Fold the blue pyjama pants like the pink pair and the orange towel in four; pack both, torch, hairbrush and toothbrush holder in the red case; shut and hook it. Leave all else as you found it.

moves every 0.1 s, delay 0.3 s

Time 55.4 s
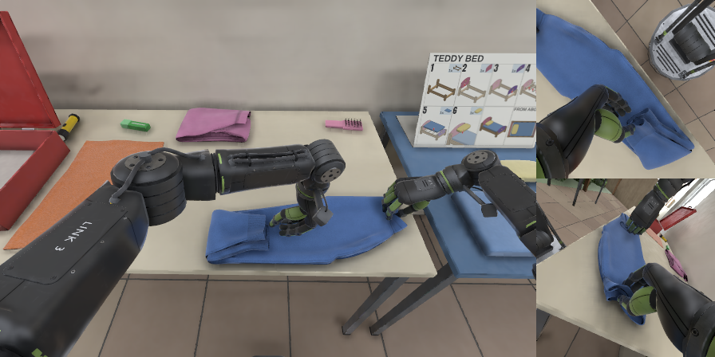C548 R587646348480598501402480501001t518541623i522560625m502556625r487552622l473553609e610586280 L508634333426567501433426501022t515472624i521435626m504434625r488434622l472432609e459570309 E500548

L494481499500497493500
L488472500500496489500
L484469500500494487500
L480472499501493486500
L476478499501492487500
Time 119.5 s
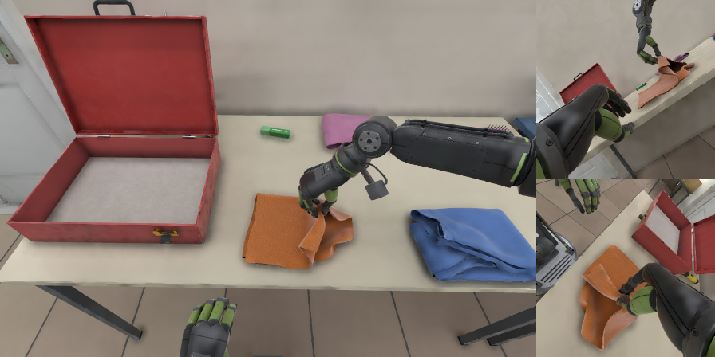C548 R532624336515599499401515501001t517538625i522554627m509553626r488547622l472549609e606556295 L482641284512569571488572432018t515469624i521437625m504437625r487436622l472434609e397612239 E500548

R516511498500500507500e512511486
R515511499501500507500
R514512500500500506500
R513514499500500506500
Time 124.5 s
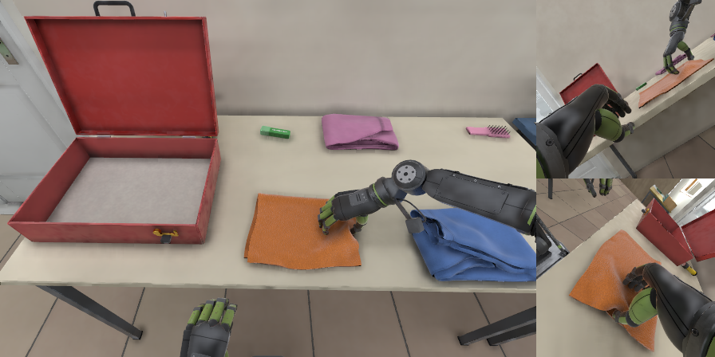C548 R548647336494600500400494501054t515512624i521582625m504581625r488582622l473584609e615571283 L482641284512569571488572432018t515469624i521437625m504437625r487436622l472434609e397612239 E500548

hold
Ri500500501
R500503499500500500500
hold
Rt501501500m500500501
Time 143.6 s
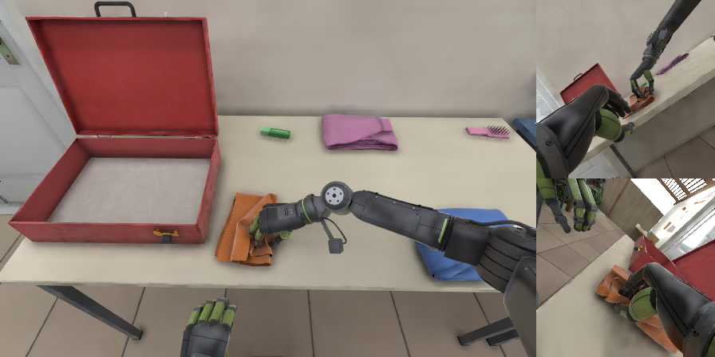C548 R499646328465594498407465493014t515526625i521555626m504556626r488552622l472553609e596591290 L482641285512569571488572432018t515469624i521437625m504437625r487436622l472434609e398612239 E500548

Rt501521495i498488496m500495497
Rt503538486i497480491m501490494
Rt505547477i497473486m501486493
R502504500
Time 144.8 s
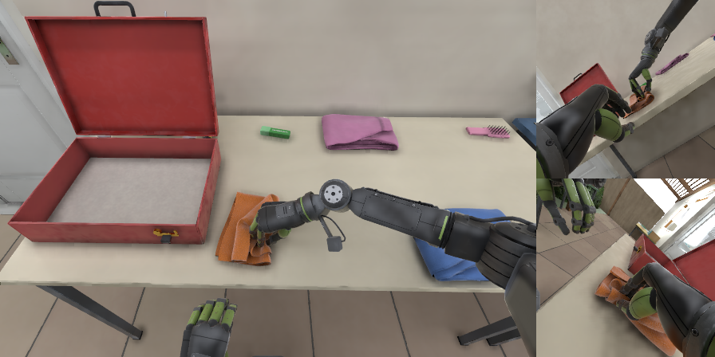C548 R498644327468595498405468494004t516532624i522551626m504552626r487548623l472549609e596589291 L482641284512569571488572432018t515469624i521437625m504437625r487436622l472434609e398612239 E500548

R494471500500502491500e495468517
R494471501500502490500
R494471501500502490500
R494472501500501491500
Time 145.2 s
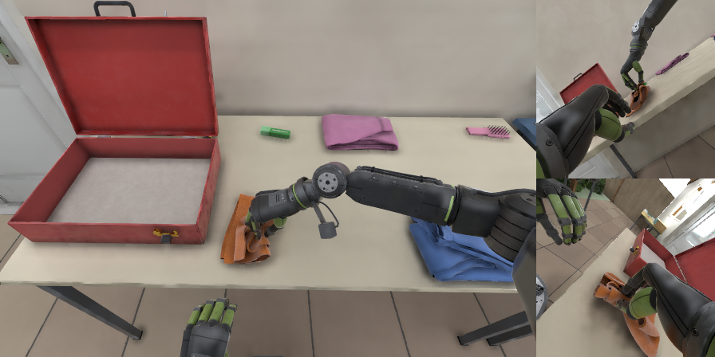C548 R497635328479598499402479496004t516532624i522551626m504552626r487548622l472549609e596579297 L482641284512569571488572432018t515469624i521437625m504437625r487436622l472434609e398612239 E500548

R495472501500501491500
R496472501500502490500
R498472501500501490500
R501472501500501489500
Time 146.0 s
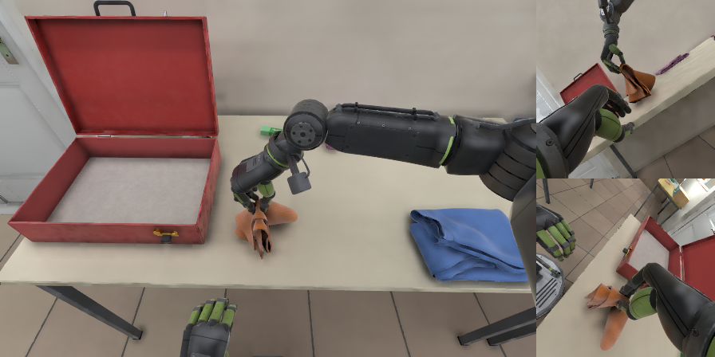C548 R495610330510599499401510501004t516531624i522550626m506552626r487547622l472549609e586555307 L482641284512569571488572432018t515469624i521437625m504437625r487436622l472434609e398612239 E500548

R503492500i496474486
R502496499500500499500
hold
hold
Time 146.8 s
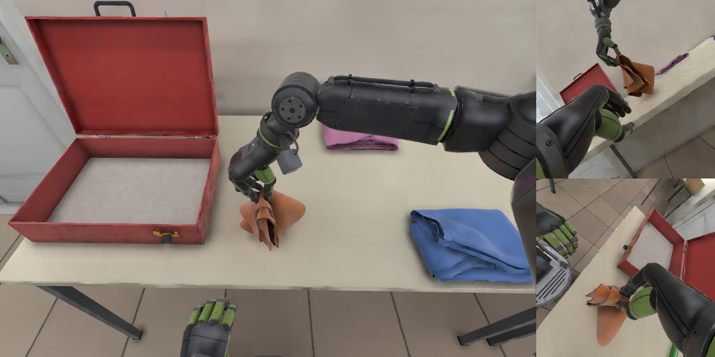C548 R497603330521598499402521502004t516531625i521549625m506551626r487547622l472549609e582547309 L482641284512569571488572432018t515469624i521437625m504437625r487436622l472434609e398612239 E500548

hold
hold
hold
hold
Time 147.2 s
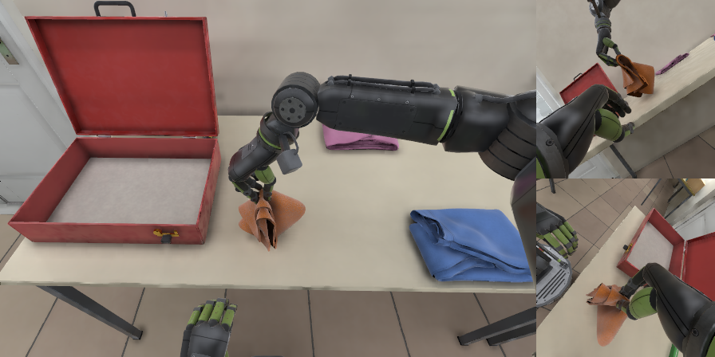C548 R497603330521598499402521502004t516531625i521549625m506551626r487547622l472549609e582547309 L482641284512569571488572432018t515469624i521437625m504437625r487436622l472434609e398612239 E500548

hold
hold
hold
hold
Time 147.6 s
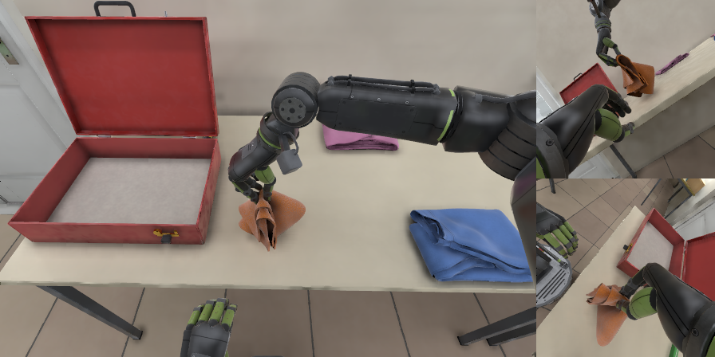C548 R497603330521598499402521502004t516531625i521549625m506551626r487547622l472549609e582547309 L482641284512569571488572432018t515469624i521437625m504437625r487436622l472434609e398612239 E500548

hold
hold
hold
hold
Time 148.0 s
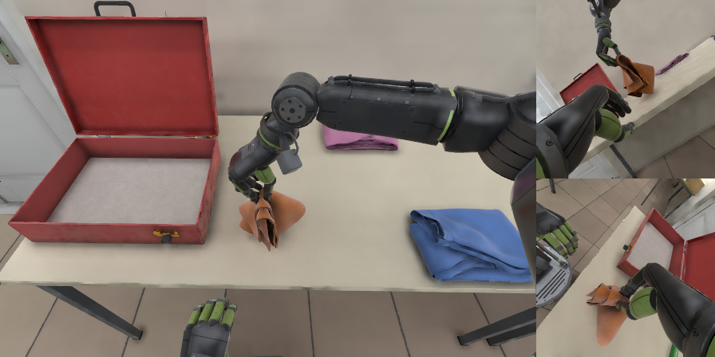C548 R497603330521598499402521502004t516531625i521549625m506551626r487547622l472549609e582547309 L482641284512569571488572432018t515469624i521437625m504437625r487436622l472434609e398612239 E500548

hold
hold
hold
hold
hold
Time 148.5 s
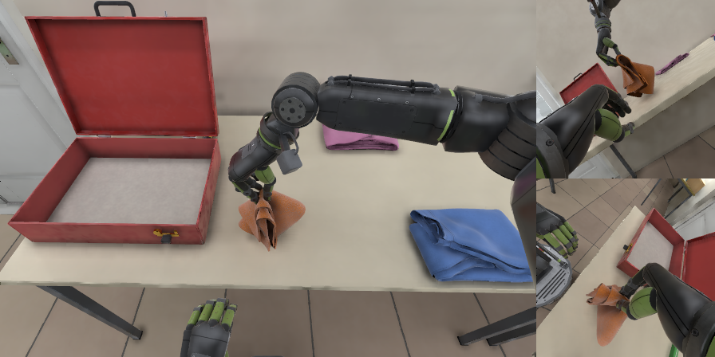C548 R497603330521598499402521502004t516531625i521549625m506551626r487547622l472549609e582547309 L482641284512569571488572432018t515469624i521437625m504437625r487436622l472434609e398612239 E500548

hold
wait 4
R500495504
R499491509500501502500
R498487515501501504500
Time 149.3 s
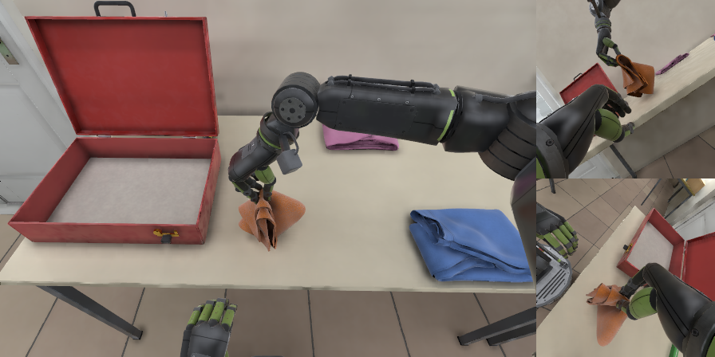C548 R497603330521598499402521502004t516531625i521549625m506551626r487547622l472549609e582547309 L482641284512569571488572432018t515469624i521437625m504437625r487436622l472434609e398612239 E500548

R499487519501501505500
R499487521500501505500
R500489522500501505500
R500492522501501505500
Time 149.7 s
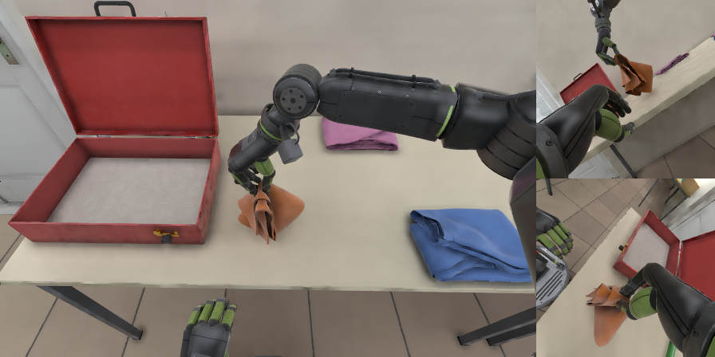C548 R496600334518598499402518503004t516531625i521550625m506551626r487547622l472549609e581547309 L482641284512569571488572432018t515469624i521437625m504437625r487436622l472434609e398612239 E500548

R501495523501501505500e498503500
R501497525501501506500e496505501
R502499527501502507500e495508502
R502502528501502507500e493510502
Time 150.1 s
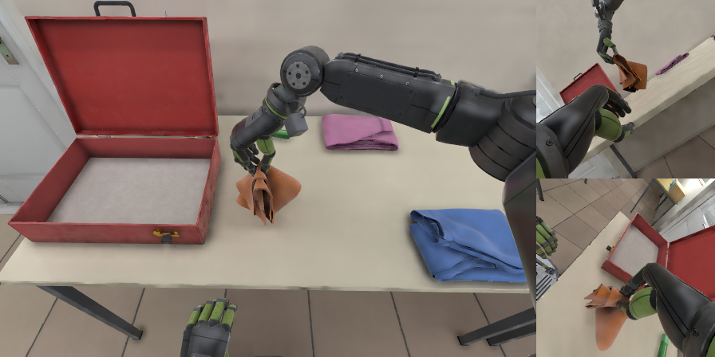C548 R496596344510599499401511504004t515531625i521550625m506552626r487547622l472549609e580548309 L482641284512569571488572432018t515469624i521437625m504437625r487436622l472434609e398612239 E500548

R502504529501502507500
R502505526501503507500
R502506520501502507500
R503508511501502507500t506545476
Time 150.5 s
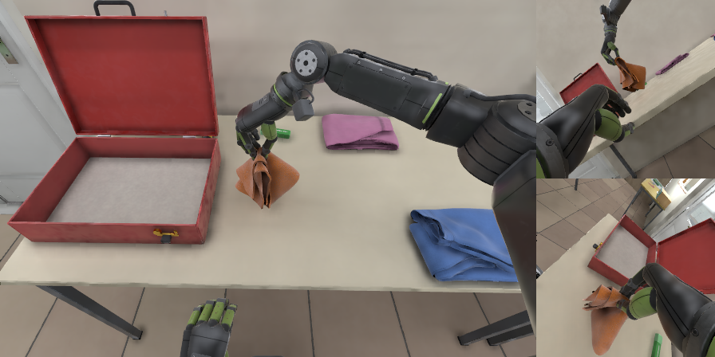C548 R496596356501600500400501506004t515532624i522550626m506552626r487547622l472549609e578551310 L482641284512569571488572432018t515469624i521437625m504437625r487436622l472434609e398612239 E500548

R504511502501501507500
R507516494501501507500m500483491
R509520490501500507500
R510523487501500507500
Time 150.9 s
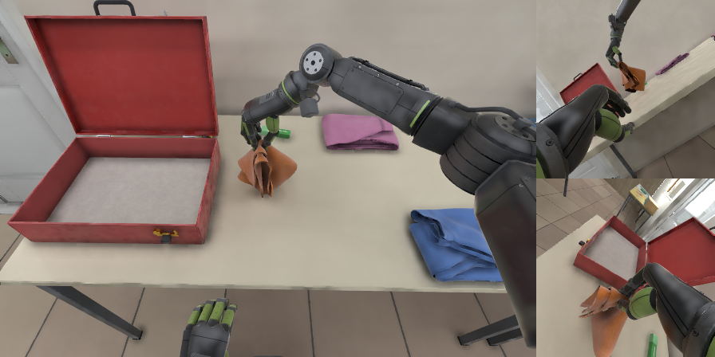C548 R496599365492600501401492509004t515532624i522550626m506552627r487547622l472549609e575557310 L482641284512569571488572432018t515469624i521437625m504437625r487436622l472434609e398612239 E500548

R509523486501500507500e520520488
R509521486501499507500e518518488
R509519486500498506500
R509518484500498505500
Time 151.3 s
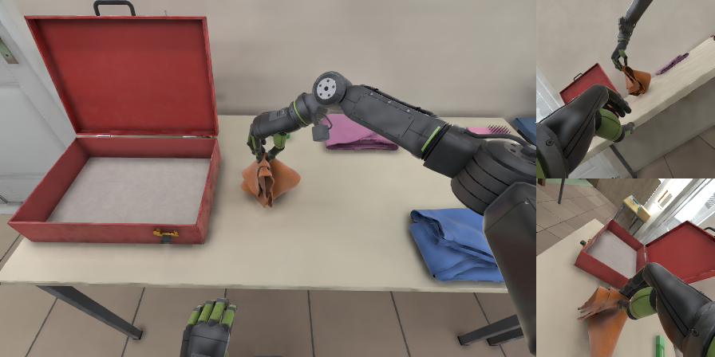C548 R498608362480598502402480510004t515532624i521550626m502552627r487547622l472549609e583566307 L482641284512569571488572432018t515469624i521437625m504437625r487436622l472434609e398612239 E500548

R508517484500499504500
R509517483500499504500
R509515482500498504500
R509513482501498504500
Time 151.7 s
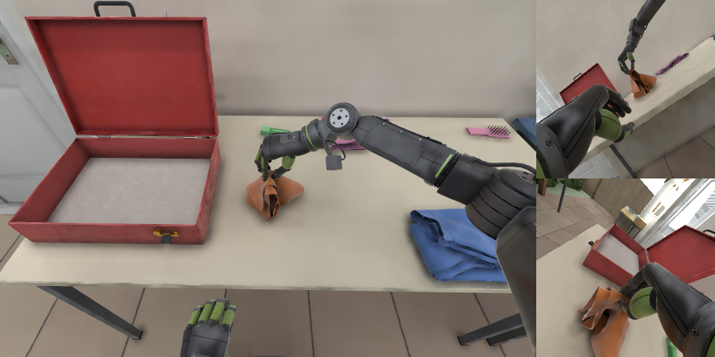C548 R501616357472596502404472508004t515533624i521550626m502552627r487547622l472549609e590574302 L482641284512569571488572432018t515469624i521437625m504437625r487436622l472434609e398612239 E500548

R507511484501499504500
R505508488500499503500
R504505491500499502500
hold
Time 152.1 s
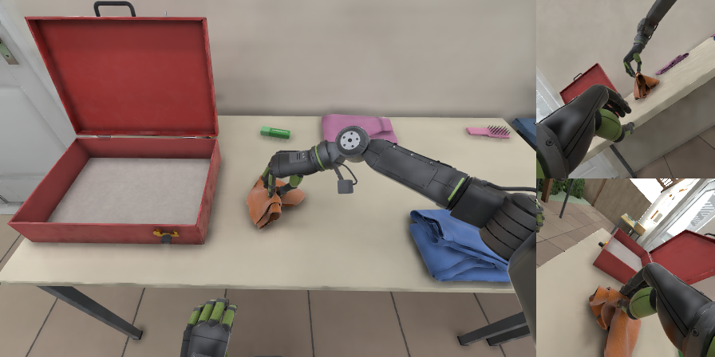C548 R505623350467594502406466506003t515533624i521551626m502552627r487547622l472549609e596580296 L482641284512569571488572432018t515469624i521437625m504437625r487436622l472434609e398612239 E500548

hold
hold
hold
hold
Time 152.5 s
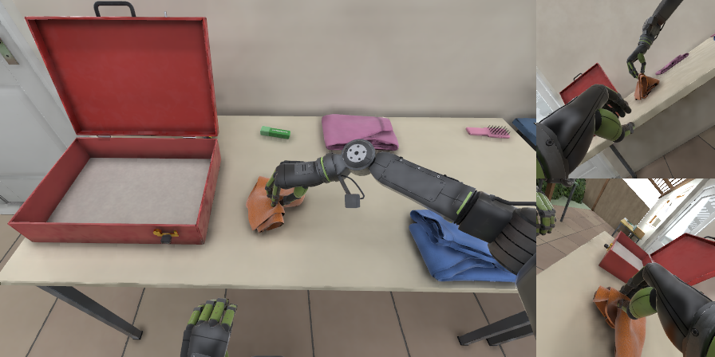C548 R507627345463593502407463504003t515533624i521551626m502552627r487547622l472549609e599583292 L482641284512569571488572432018t515469624i521437625m504437625r487436622l472434609e398612239 E500548

R504499496500500501500
R508500492500499502500
R513502489500499502500
R515502487500499502500e514501489
R517503486500498503500e515501487
R517504486499498503500
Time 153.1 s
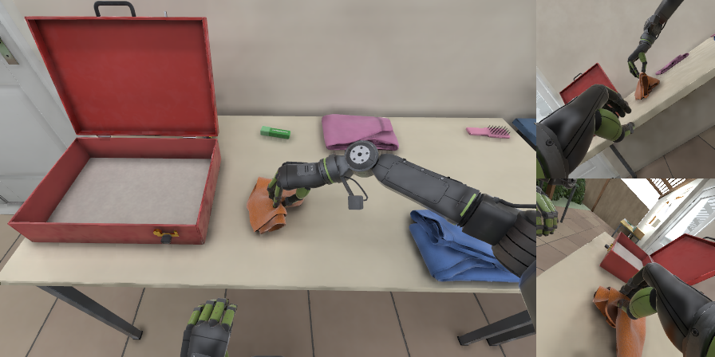C548 R508627344462593502408462504003t515533624i521551626m502552627r487547622l472549609e600584291 L482641284512569571488572432018t515469624i521437625m504437625r487436622l472434609e398612239 E500548

R517505487499499503500
R516506487500499503500
R517507488
R516508488500500502500
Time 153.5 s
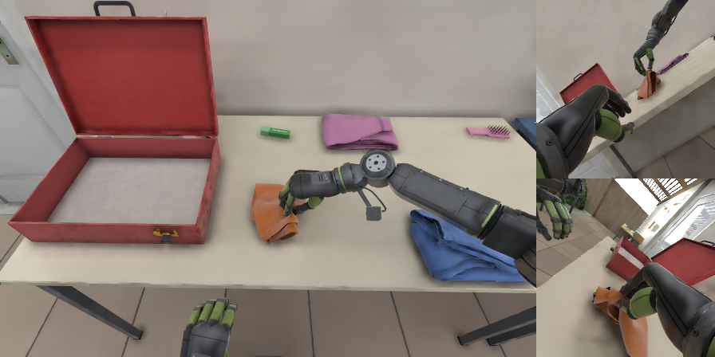C548 R514628339459591501409459502003t515533624i521551626m502552627r487547622l472549609e606584286 L482641284512569571488572432018t515469624i521437625m504437625r487436622l472434609e398612239 E500548

R514508489500500502500
R512508491500500502500
R509506494500500502500
R507504496i496472485
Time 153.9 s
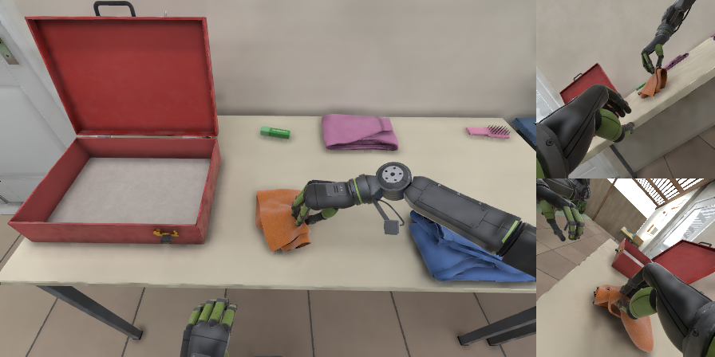C548 R522632333455589501411455501003t515533624i522551626m502552627r487547622l472549609e611586279 L482641284512569571488572432018t515469624i521437625m504437625r487436622l472434609e398612239 E500548

R503501497
hold
hold
hold
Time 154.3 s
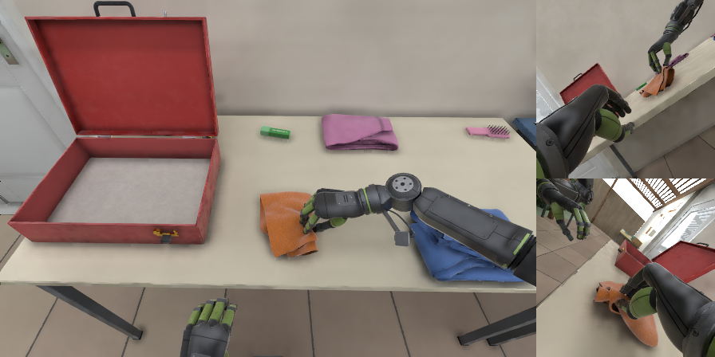C548 R527635331453588501412453501003t515533624i522551626m502552627r487547622l472549609e613588275 L482641284512569571488572432018t515469624i521437625m504437625r487436622l472434609e397612239 E500548

R504498501
R508495504500501500500
R513493506500501499500
R516492508500501498500
R518493509500502498500e506490500
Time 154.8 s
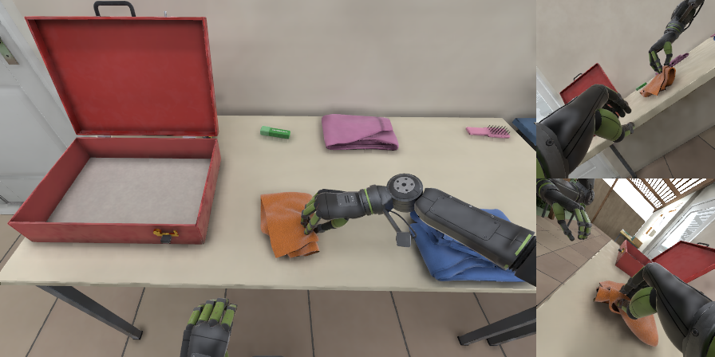C548 R527635330453588500412453501003t515533624i522551626m502552627r487547622l472549609e614587274 L482641284512569571488572432018t515469624i521437625m504437625r487436622l472434609e398612239 E500548

R518495509
R518497508500501499500
R518498509500502499500
R518500509
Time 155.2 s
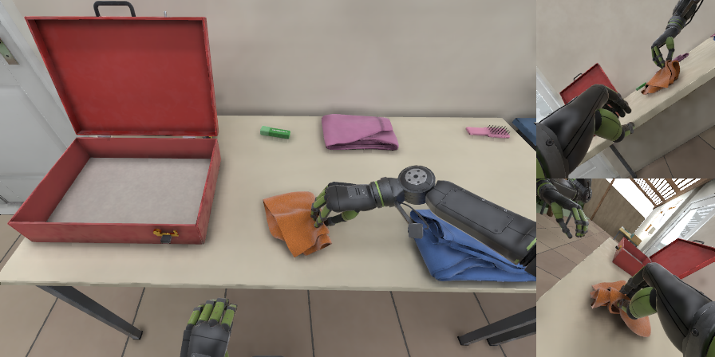C548 R534632334455589501411455503003t515533624i522551626m502552627r487547622l472549609e616584274 L482641284512569571488572432018t515469624i521437625m504437625r487436622l472434609e397612239 E500548

R518501509500501500500
R517501510500501500500
R517502510
R516503509500501500500
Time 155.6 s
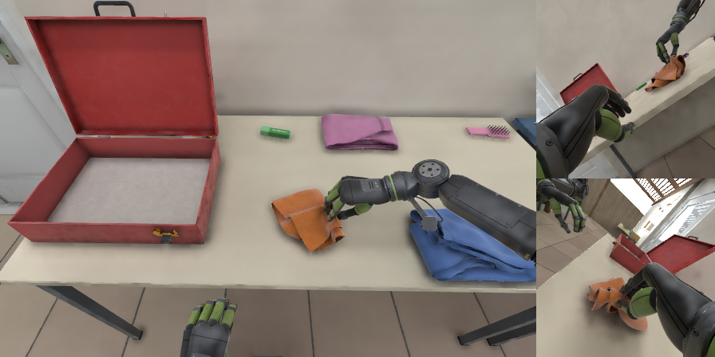C548 R542632338456590502410456505003t515533624i522551626m502552627r487547622l472549609e617583274 L482641284512569571488572432018t515469624i521437625m504437625r487436622l472434609e397612239 E500548

R514503508500502500500
R510503505
R507502503
R503501501
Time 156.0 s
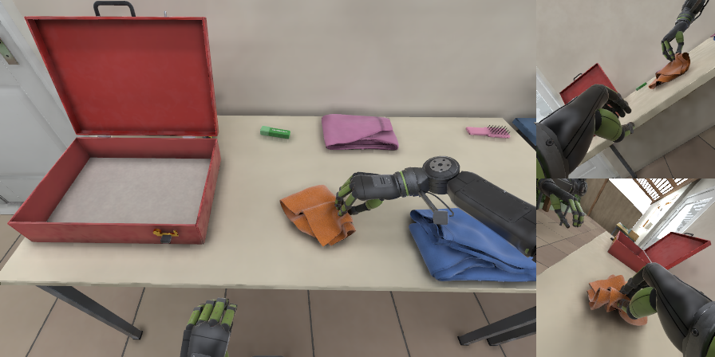C548 R550633343456590503410456506003t515533624i522551626m502552627r487547622l472549609e616583275 L482641284512569571488572432018t515469624i521437625m504437625r487436622l472434609e397612239 E500548

hold
hold
hold
hold
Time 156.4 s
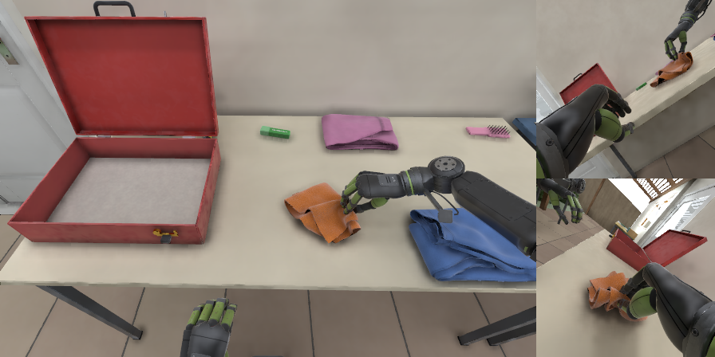C548 R553634344456590503411456508003t515533624i522551626m502552627r487547622l472549609e615584275 L482641284512569571488572432018t515469624i521437625m504437625r487436622l472434609e397612239 E500548

hold
R499499500
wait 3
R498499499
R497499499 B500498500
R495499499 B500496500
R494499498 B501494500
R492499498e500498501 B501492500
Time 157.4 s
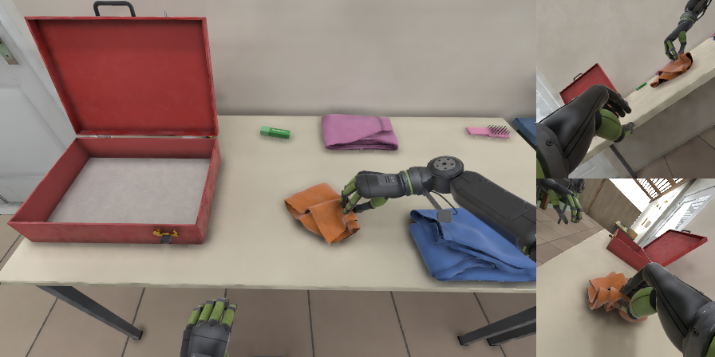C548 R553635345456590503410456508003t515533624i522551626m502552627r487547622l472549609e615584275 L482641284512569571488572432018t515469624i521437625m504437625r487436622l472434609e397612239 E500548

R490499499e499499502 B501490500
R489499499e499499502 B501488500
R487499498 B501487500
R486498498 B502486500
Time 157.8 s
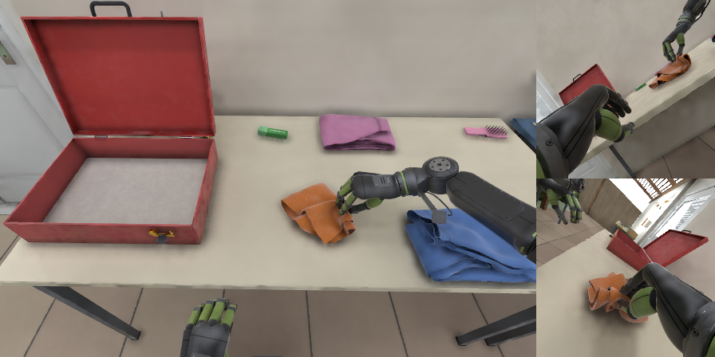C548 R550635344456590503410456508003t515533624i522551626m502552627r487547622l472549609e614584276 L482641284512569571488572432018t515469624i521437625m504437625r487436622l472434609e397612239 E500548

R485498498 B502485500
R484499498 B502484500
R484500498 B501484500
R484499497 B501484500
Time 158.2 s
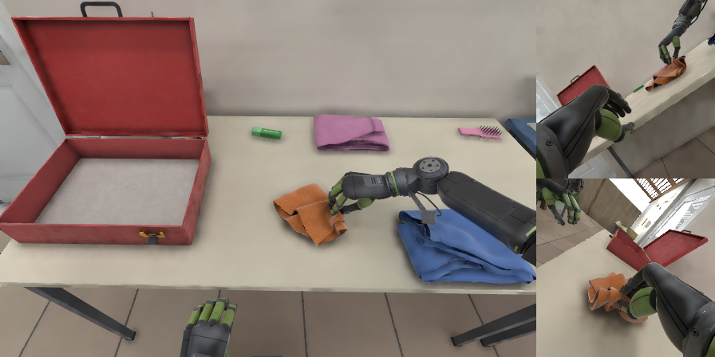C548 R544634344456590503410456508003t515533624i522551626m502552627r487547622l472549609e613584277 L482641284512569571488572432018t515469624i521437625m504437625r487436622l472434609e397612239 E500548

R485499497 B501485500
R485499498 B502485500
R485499498 B502486500
R487499499 B501487500
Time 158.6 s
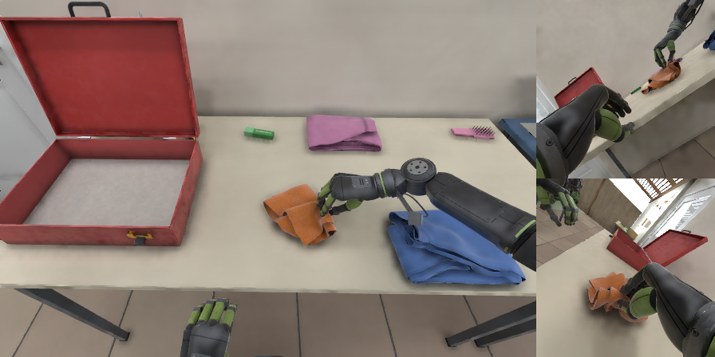C548 R537635343456590503410456508003t515533624i522551626m502552627r487547622l472549609e611585278 L482641284512569571488572432018t515469624i521437625m504437625r487436622l472434609e396612239 E500548

R489499499 B501489500
R490498498 B501490500
R491498498 B501492500
R493499499 B501494500
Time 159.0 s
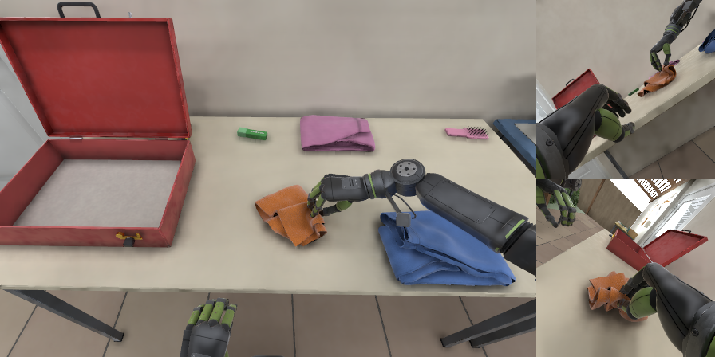C548 R532635342456590503410456508003t515533624i522551626m502552627r487547622l472549609e611586279 L482641284512569571488572432018t515469624i521437625m504437625r487436622l472434609e397612239 E500548

R495499499 B500496500
hold
hold
hold
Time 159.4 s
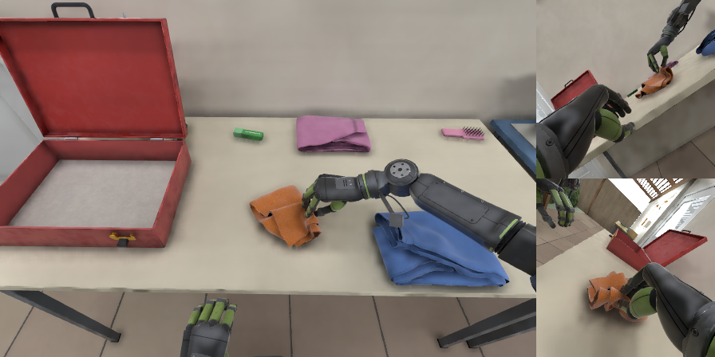C548 R528635342456590503410456508003t515533624i522551626m502552627r487547622l472549609e609587280 L482641284512569571488572432018t515469624i521437625m504437625r487436622l472434609e397612239 E500548

hold
hold
R501500498 L500492508498502501500t500503500i500497500m500497500r500497500l500497500
R501500496500499500500 L500483518495505501500t500515500i500485500m500485500r500489500l500487500
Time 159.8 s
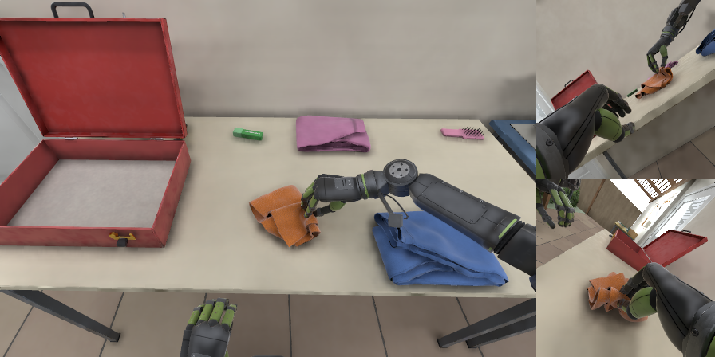C548 R528635342456590503410456508003t515533624i522551626m502552627r487547622l472549609e610587280 L482641284512569571488572432018t515469624i521437625m504437625r487436622l472434609e398612239 E500548

R502501494500498500500 L500475528492508502500t500517500i500483500m500484500r500483500l499484501
R502502493500497500500 L502471535490510503500r500488500l501487500
R503503493500497500500 L503474536490512503500i500495500r500493500l501494500e486476535
R503502493500497500500 L504481534491513504500e487473537
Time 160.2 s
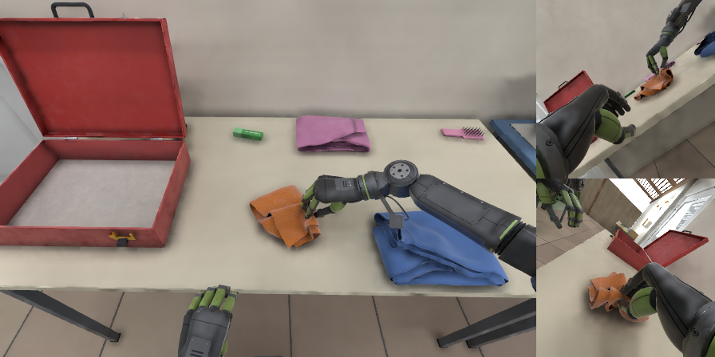C548 R528635341456590503410456507003t515533624i522551626m502552627r487547622l472549609e610587280 L482637290515573567484568429035t515478624i521428625m504428625r487429622l472426609e395610242 E500548

R503502492 L505488532491513505500
R502501492500498501500 L507492530492513505500
R502501492500498501500 L508494529492513505500
R502501492500498500500 L509495528492513506500
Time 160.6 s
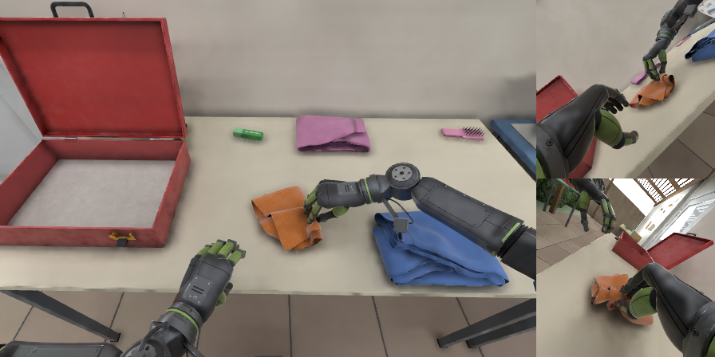C548 R530636338456590501410456503003t515533624i522551626m502552627r487547622l472549609e610587278 L484627305520583552467556424052t515487624i521420625m504420625r487419622l472417609e389600255 E500548

R502502492500498500500 L511496528492514506500
R502502492500498500500 L513497527492514505500e506473534
R502501493500498500500 L513497527492513505500
R502501493500498500500 L514497528492513506500
